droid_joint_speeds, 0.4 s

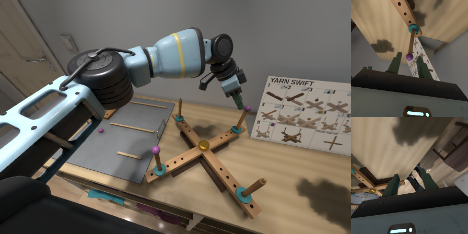R joints 122 76 -73 109 113 -111 -93, 392 -394 231, -16 18 -97, -73 -68 0, 56. L joints 129 -1 -96 51 127 -64 137, 606 -129 229, 1 -60 -80, 100 1 1, 40. Torso joints 399. Base. Head 14 43. Camera 197 20 489, 71 17 -68, 24 -97 0

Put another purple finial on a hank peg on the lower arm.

[-0.01, 0.00, 0.01, 0.00, 0.00, 0.00, 0.00, 0.49, 0.16, 0.79, -0.26, 1.16, -0.18, 0.43, 0.52, 0.63, -0.001, 0.000, 0.000, 0.000, 0.00, 0.00]
